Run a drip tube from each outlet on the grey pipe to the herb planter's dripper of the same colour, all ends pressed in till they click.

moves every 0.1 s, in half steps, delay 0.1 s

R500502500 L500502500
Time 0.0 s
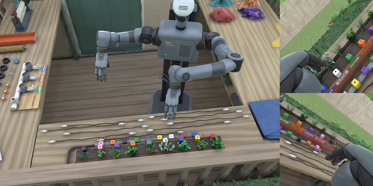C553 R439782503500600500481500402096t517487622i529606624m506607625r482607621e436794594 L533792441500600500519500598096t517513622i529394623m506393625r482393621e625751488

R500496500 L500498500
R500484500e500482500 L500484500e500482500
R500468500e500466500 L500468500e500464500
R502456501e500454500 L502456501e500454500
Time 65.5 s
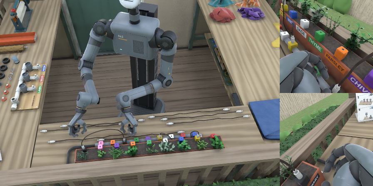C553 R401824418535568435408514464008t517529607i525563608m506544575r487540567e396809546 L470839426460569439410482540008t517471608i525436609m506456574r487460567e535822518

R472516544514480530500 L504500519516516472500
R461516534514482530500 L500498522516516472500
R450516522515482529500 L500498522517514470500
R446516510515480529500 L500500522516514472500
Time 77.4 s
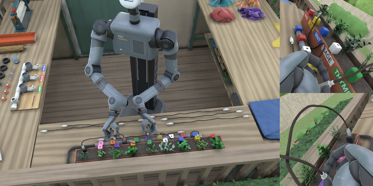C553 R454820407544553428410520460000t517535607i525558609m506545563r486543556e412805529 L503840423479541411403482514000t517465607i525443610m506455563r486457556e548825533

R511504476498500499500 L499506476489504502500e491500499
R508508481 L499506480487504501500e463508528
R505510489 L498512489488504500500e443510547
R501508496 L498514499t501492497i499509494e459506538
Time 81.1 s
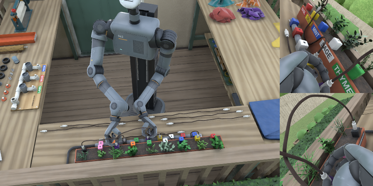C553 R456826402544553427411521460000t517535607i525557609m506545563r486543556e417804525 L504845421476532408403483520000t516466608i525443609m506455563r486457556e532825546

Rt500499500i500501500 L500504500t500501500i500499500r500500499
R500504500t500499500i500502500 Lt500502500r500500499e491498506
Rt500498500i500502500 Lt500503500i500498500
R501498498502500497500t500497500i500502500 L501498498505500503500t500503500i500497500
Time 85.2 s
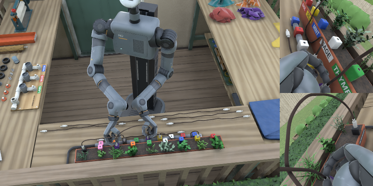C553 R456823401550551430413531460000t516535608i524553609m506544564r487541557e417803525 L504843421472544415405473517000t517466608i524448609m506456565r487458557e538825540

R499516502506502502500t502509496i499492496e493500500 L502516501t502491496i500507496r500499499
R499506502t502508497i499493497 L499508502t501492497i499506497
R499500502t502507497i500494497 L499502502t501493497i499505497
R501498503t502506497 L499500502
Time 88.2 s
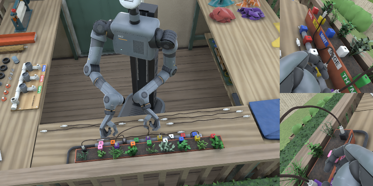C553 R450821411549553431413531462008t517529608i525564609m506544575r487540566e410807532 L507838430473546416405473516008t518471608i526436609m506456575r487459566e544825547

R497504512t500492500i501508500 L504502517t500509501i501492500
R496506517t500487501i501513500 L505502522t499514501i501487500
R497508519502498501500t500483506i501517506 L506500523501502498500t500517507i501484507e515496517
R496508521505492510500t500483513i501517514 L511500524508508488500t500516513i501483515e533494505
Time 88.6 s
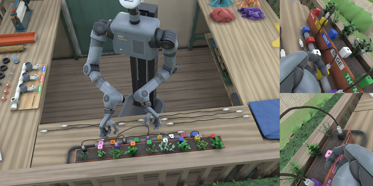C553 R449822413549554431413531462023t517519608i526574609m506544575r487540566e409808534 L508838434473546416405473516024t517482609i526426609m506456575r487459566e545825549

R495504518509484523500t500484514i501517514 L515500524516514479500t500516513i501483514e538494501
R495504518510480528500t500489509i501509508 L519498522519518474500i501490508
R496504521512480529500i500505503e471480493 L523498520519520474500t500506503i500495502
R495506526513480528500t500496501i500502501e471480493 L527496517521520475500t500503501
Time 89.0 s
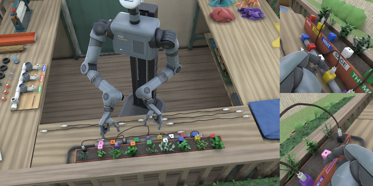C553 R448823418547565440414520454051t517501623i528593624m506544575r487540566e404807535 L512838439472559425404485524052t517499623i528406625m506456575r487459566e552823551

R495506526513480528500 L532496516521520475500
R494508527513480528500 L536496511519520474500
R494508527513480528500 L538496508520518473500t500501500
R493508529512480529500 L538496503520518473500
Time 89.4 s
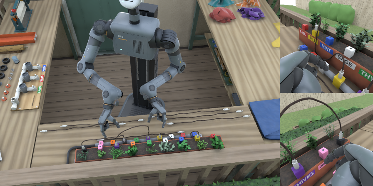C553 R447824424539579454418507443055t517498624i528595625m506544575r487540566e399803534 L519837443474575439407499537054t517501623i528406625m506456575r487459566e560821551

R493508529512480529500 L538496501519520474500
R490510527513480528500 L538496501519520474500e539486480
R488512526513480528500e476476496 L539496499519518474500e539484477
R485510523513480528500 L537496498521518475500
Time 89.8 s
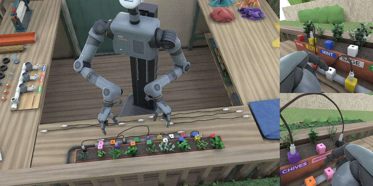C553 R445826431527590466428496431055t517498624i528595625m506544575r487540566e394800534 L527836444482587454415510551055t516502623i528406625m506456575r487459566e567819548

R480514520513480528500 L537496498522520474500
R477514514513480528500 L537496498520520473500
R477514506512480529500 L537496498519518474500
R476516501512480529500 L537498498519518474500
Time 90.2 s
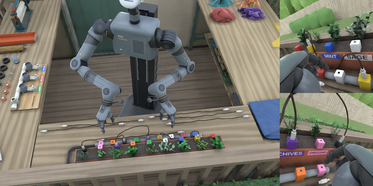C553 R440829435511597478441489420055t517498624i528595625m506544575r487540566e390795533 L536835444495595470426516565055t516502623i528406625m506456575r487459566e574815544

R477514495511482527500 L537498498519520474500
R478516493513482528500 L536500500519520474500e536474478
R479516491513480528500 L533502500519518474500
R484518495513480528500e498476482 L532504499519518474500
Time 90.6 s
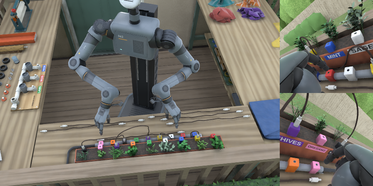C553 R435832434493599488455486412055t517498624i528595625m506544575r487540566e388791531 L544834444510598484440519577055t516502623i528406625m506456575r487459566e581811540

R487520494512480529500e500476481 L528506497519520474500
R491520496510480528500 L524510499519520474500
R495520497511480527500 L522514500521518475500
R497520498513480528500 L517514499521518475500
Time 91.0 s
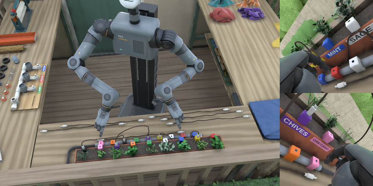C553 R431836433474596494472486405055t517498624i528595625m506544575r487540566e388787527 L550836444527596495455517588055t516502623i528406625m506456575r487459566e587806535

R499518497513480528500 L511516498520520473500
R501518498512480529500 L506520499520520473500
R503516499510480528500 L503520499519520474500
R502516501511480527500 L500518500518520476500
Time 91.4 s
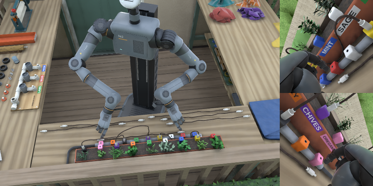C553 R431839433454589497490491401055t517498624i528595625m506544575r487540566e391784523 L553839444545589505471510595055t516502623i528406625m506456575r487459566e589802530

R503512499512482525500e512486482 L498514499517518478500
R502508501506490516500e509488487 L498510499512510486500
R502504501501496506500
hold
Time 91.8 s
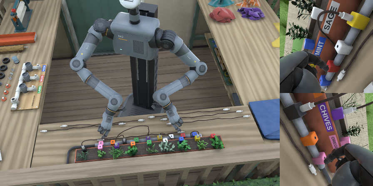C553 R431841433442581497501497400055t517498624i528595625m506544575r487540566e394782520 L553841444557582508482503598055t516502623i528406625m506456575r487459566e589801525

L499502502500500500500
R500502500
L500502500
R503510499 L500510500
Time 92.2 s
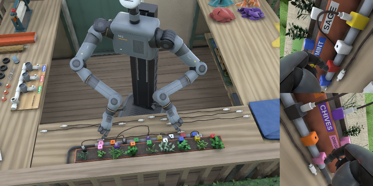C553 R431841433442582497501497400055t517498624i528595625m506544575r487540566e393782520 L553841444557582508482503598055t516502623i528406625m506456575r487459566e589801524

R504524501 L503524499
R506536502 L503536499
R506540499 L502538501e500502500
R504536498500502500500 L500536500
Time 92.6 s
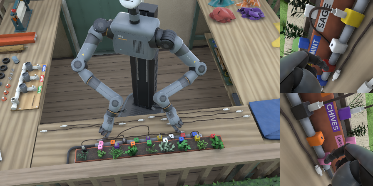C553 R432846433442582497501497400055t517498624i528595625m506544575r487540566e395784520 L554846444557582508482503598055t516502623i528406625m506456575r487459566e589801525

R503530499 L500530500
R498522506 L500522507
R497512515 L498512518
R499504523 L497504527
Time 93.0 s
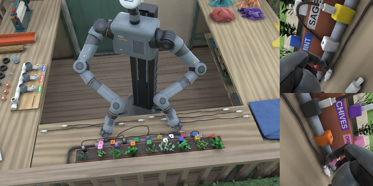C553 R432851434442582498500497400055t517498624i528595625m506544575r487540566e397787520 L554851445557582508482503598055t516502623i528406625m506456575r487459566e588802525

R497500527 L497500527
R497500527 L500498519
R497502527e485496509 L498494506
R498504525e486494507 L499486497
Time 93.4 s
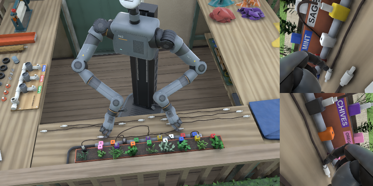C553 R432851439442582497500497400055t517498624i528595625m506544575r487540566e394788522 L553851450557582508482503598055t516502623i528406625m506456575r487459566e589802529

R499502521 L500474493
R500500514 L502474494
R499494504 L501486498
R499486497
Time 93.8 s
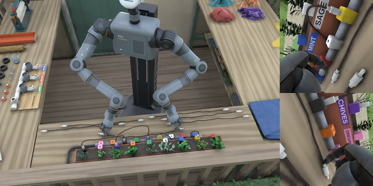C553 R431851443442582497500497400055t517498624i528595625m506544575r487540566e392787524 L553846449557582508482503598055t516502623i528406625m506456575r487459566e590801528

R500474493
R502474494
R501486498
R500498500
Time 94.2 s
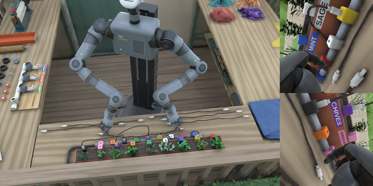C553 R432846442442582497500497400055t517498624i528595625m506544575r487540566e391786524 L553846449557582508482503598055t516502623i528406625m506456575r487459566e590801528

hold
hold
hold
hold
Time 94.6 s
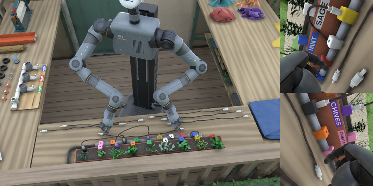C553 R431846442442582497500497400055t517498624i528595625m506544575r487540566e391785524 L553846449557582508482503598055t516502623i528406625m506456575r487459566e590801528

hold
hold
hold
R498502496497506501500t500501500 L502504497499502502500t500498500i500502500
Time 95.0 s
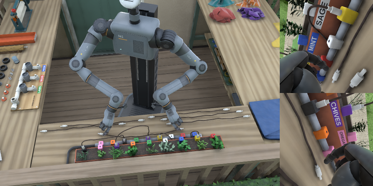C553 R431846442442582497500497400055t517498624i528595625m506544575r487540566e391785524 L553846449557582508482503598055t516502623i528406625m506456575r487459566e590801528

R495504492494512501500t500506499i499494498 L503504492498504503500t500494498i499507496
R494506491493516500500t500509494i499489491 L504506491495504504500t500490493i499513489
R494506491493516500500t500512488i499488488 L505506492495504504500t501487486i499514485
R493504488493514500500t500512485i499489486 L507506490496504502500t500488486i499511488
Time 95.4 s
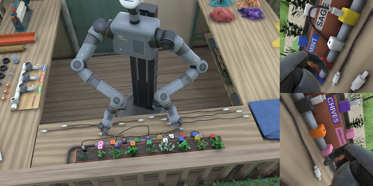C553 R430846440442581500491493401042t517506621i527585620m506544575r487540566e393787523 L554847447556583505484505599040t517493620i527417618m506456575r487459566e591800528

R493504488493514500500t500510489i499490492 L505506489496504502500t500490490i499510494
R492506487493516500500t500510495i499490496 L506506487495504504500t500490496i499510498
R492506487493516500500t500510498i499491499 L506506487497504505500t500489499i499512500
R493504488493514500500t500512499i499488499 L505506489497504505500t500490500i499505500
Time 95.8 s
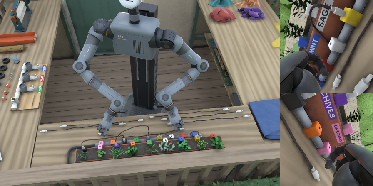C553 R429847438442581502480488403022t517519608i526572609m506544575r487540566e397789522 L555847444554584501487508599020t517480607i526431609m506456575r487459566e592799529

R495504490493514500500t500509500i499495500 L504506491495504504500t500493500i499505500
R494504491493514500500i499495500 L505506492495504504500t500495500i500503500
R495504492493514500500t500498500i500499500 L505506492496504502500t501506499i500503499
R495504492492516502500t501497499i500494498m500500499r500500499 L504504493496504502500t501501499i500507498m500500498r500500498
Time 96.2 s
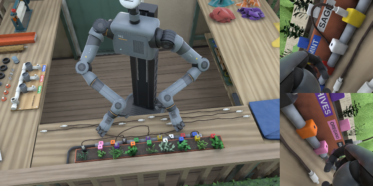C553 R427848436443582504470483406007t517530608i525563609m506544575r487540566e401790520 L556848442551586497489510599007t517470608i525437609m506456575r487459566e593798530

R495504492493514500500t500499500i500499500m500500501r500500501 L502504494496504502500t500499500i500501500m500499500r500500501
R498502496496508499500t500503500m500500501 L501504498498502503500t499498501i500499501m500500501r500500501
Rt500503500i500501501r500500501 L500502500t499497500m500500501
Rt501504498i500496498m500500498r500500499 Lt500499499i500502499
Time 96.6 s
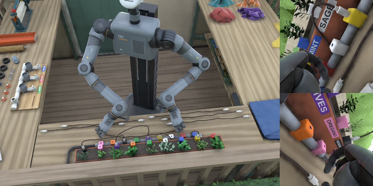C553 R427848435443582506462479410007t517529608i525562609m506544575r487540567e404791519 L557849441549587494491512599007t517471608i525439609m506456575r487459567e594797531

Rt500501500i500501500m500500499r500500499 Lt501494497i499507497m500500497r500500497
R500504500t500501500i500501500 L500504500t500499500i500501500m500500499r500501500
R500516500i500502501m500500501e503498495 L498516499i500497501m500500501r500500501
R502528501r500500501 L498528499
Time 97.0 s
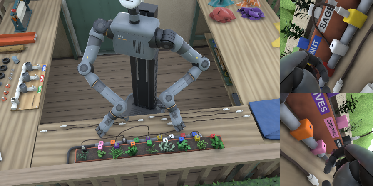C553 R427848435443582505462479410005t518531607i525561608m506544574r487540566e404791519 L557849441549587494491512599002t518468606i525442608m506456574r487460566e594797531

R501530498 L498530499m500500501e496504495
R500528500 L500526500
R502522501 L500522500
R502516501 L500516500
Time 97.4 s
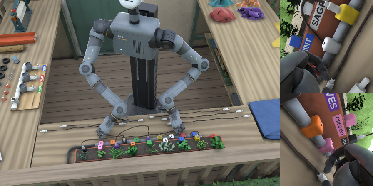C553 R427854435443582506462480410005t518531607i525562609m506544575r487540567e406792519 L556855441549587494491512599005t517469607i525439609m506456575r487459567e593798531

R500510500 L500508500
L500504500
hold
hold
Rt500502500i500498500 L502502501t500497500i500502500
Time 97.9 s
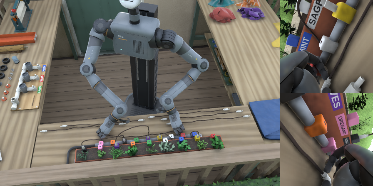C553 R427856435443582505462479410005t518531607i525561609m506544575r487540567e407793519 L556856441549587494491512599005t517469607i525439609m506456575r487459567e593799531

R497502501t500504500i500495500 Lt500494500i500504500
L503502499i500504500
R497502501t500503500i500495500 Lt500501500i500499500
Rt500501499i500498498m500500499r500500499 Lt501497498i500503498m500500498r500500498
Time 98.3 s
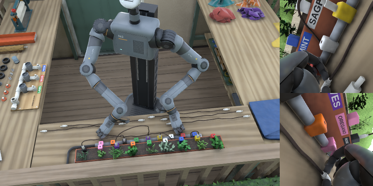C553 R427856435443582505462479410001t517534607i525558609m506544575r487540567e407793519 L557856440549587494491512599001t517466608i525441609m506456575r487459567e593798531

Rt501505497i500494496m500500497r500500497 Lt502492496i500507496m500500497r500500497
Rt502510495i500491494 Lt502489494i499510494m500500497
Rt502511495i499490494m500500497r500500497 Lt502490495i499509495m500500497r500500497
R500498500t502511495i499489494m500500497r500500497 L500498500t502493497i500507497m500500497r500500497
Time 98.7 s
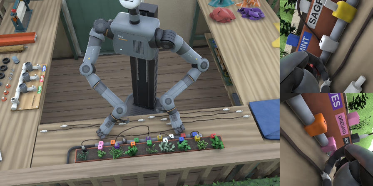C553 R427856435443582506462479410000t517534607i525558608m506544573r487540565e407793519 L557856440549587494491512599000t517465607i525442608m506456572r487459565e593798531

R500494500m500500497r500500497 L500494500t502497499i500504499m500500497r500500497
R500492500t502508498i499492496m500500497r500500497 L499492502m500500497r500500497
R500492500t502504499i500495497m500500497r500500497 L499492502m500500497r500500497
R500490500m500500497 L500490500t502495498i500505498m500500497
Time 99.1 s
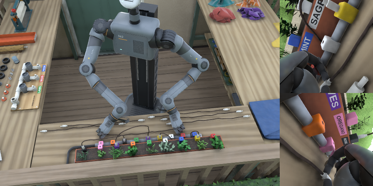C553 R427854435443582506462479410000t516535607i525558609m506544569r487540561e406793519 L557855441549587494491512599000t517465607i525442608m506456569r487459561e593798531

R500490500m500500497r500501497 L500490500t501495498m500500497r500499497
R500494500m500500497
L500500500m500499498
Rm500501498r500501499 Lm500499498r500499499
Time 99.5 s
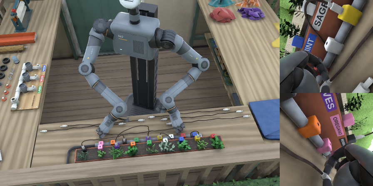C553 R427852435443582505462479410000t517534607i525558609m506544565r487541558e405792519 L557853441549587494491512599000t517465607i525442608m506456565r487459558e594798531

hold
R500500500t501506498i499493496r500501499 L499498502t502494498i500506497
R502490501t502509496i499491494 L499480502t502492497i499507496
R500478500498500499500i499490494 L497460501499498502500
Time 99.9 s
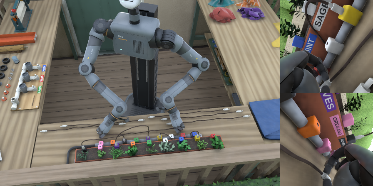C553 R427852435443582506462479410000t517534607i525557609m506545563r486542557e405792519 L557852441549587494491512599000t517465607i525442608m506455563r486458557e594798531

R499468502494504487500t502510496i499489494 L493442500492494512500i499508496
R496462502489508473500t502508497i499491495 L484430502485490523500e511490517
R498454503486508467500e455490518 L472422503480486530500e504498517
R499450504486508467500 L457424503480486530500
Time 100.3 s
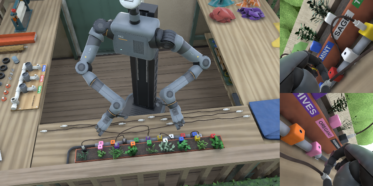C553 R427844435454589502456479413000t516535607i525557609m506545563r486543556e400791521 L554839441539591490484518597000t516465607i525442609m506455563r486458557e595796533

R503446502486508467500 L443434503482488531500
R506444502484508466500 L432444501482488531500
R511444502485508469500 L422456502482486531500
R517446504485510469500 L417464503480486530500e456540476
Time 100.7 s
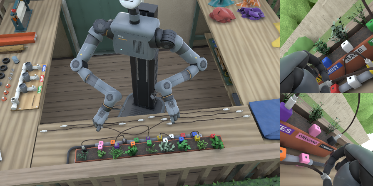C553 R429832435477597493446482418000t517535607i525557609m506545563r486543556e392790526 L540825441519596479470526592000t516465607i525443609m506455563r486458557e591801534

R523450505486510467500 L415470502480486530500
R529454502486508467500e492504512 L417472503482488531500t502492496i499508495
R535460494486508467500e499504504 L416472505482488531500
R535464482486508467500 L414472504482488531500
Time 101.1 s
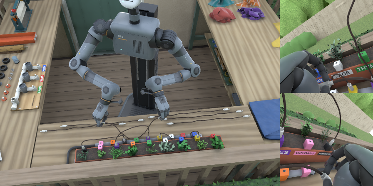C553 R435821435500599483437487423000t517535607i525557609m506545563r486543556e390791529 L522818441499594467454529584000t516465607i525443609m506455563r486458557e580810529

R528474468486508467500 L415474499482488531500t503492497
R521486457485508469500 L417474496482486531500e434528474
R512508453485508469500t503509497i499490494 L417476489482486531500e434522469
R508526455484508466500t503511495i499488492 L417476477482488531500
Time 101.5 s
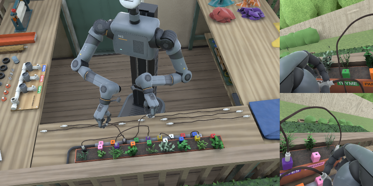C553 R441816427522593472431495428000t517535607i525557609m506545563r486543556e392793529 L503811440483587453439528574000t517464607i525443609m506455563r486458557e566817524

R502546471484508466500t503513494i499487491 L427480457480488530500
R500558486484508466500t504515493i499485490 L444486440480488530500
R498560499483510467500t504516492i499483489 L463498426481488533500t502491496i499509495e461500472
R498556503483510467500t505518491i499482487 L479510419481488533500t503489495i499511493e475498476
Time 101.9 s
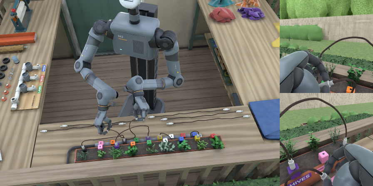C553 R442825421542581460426506433000t516535607i525557610m506545563r486543556e395800533 L488807429469574440427522564000t517464607i525443609m506455563r486458557e552820518

R498550506483508467500t505516492i499483488 L489528426480488530500t503487494i499513492e485500490
R499546509484508466500t504512494i499487491m500500499r500501499 L494546439480488530500t504485493i499514491e491502503
R499538509484508466500t503508497i499490494 L497556460482488531500t504484492i499516490e497504515
R499534509486508470500 L501558479483488530500t504482490i498518488e500506522
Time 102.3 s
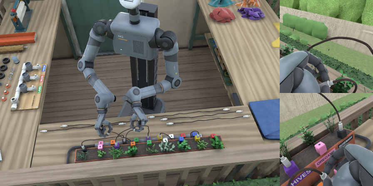C553 R442834422557563448425516436000t517535607i525557610m506545563r486543556e397809544 L485813414461556427417513554000t517464607i525442609m506455563r486458557e548820515

R498526506490504482500 L503546492488492518500t504484491i499516489e502506516
R499520504r500500501 L502534497t503488494i499512492m500500499r500499499
L502518497499500502500t503492496i499509494
L501508498
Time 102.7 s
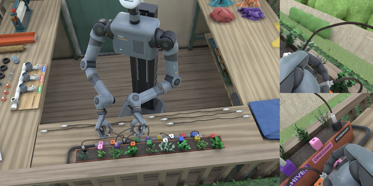C553 R442839423563554443425521437000t517535607i525557610m506545563r486544556e400813550 L485820412459546422413507550000t516464607i525443609m506455563r486457556e548821518

R500502500
Lm500500501
R501502498 L498502499
R507502493 L495502490496500509500
R513502484499500497500 L490502479494500517500
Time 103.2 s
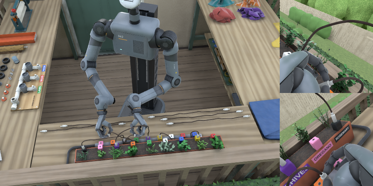C553 R442839423563554443425521437000t517535607i525557610m506545563r486544556e400813550 L485821411458546421413506550000t517464607i525443609m506455563r486457556e548821518

R515502481 L486504474491500521500
R515504481e510496480 L486504474490500522500
R518504480498500499500e513496480 L486504474490500522500
R515504481e515498481 L488504475490500522500
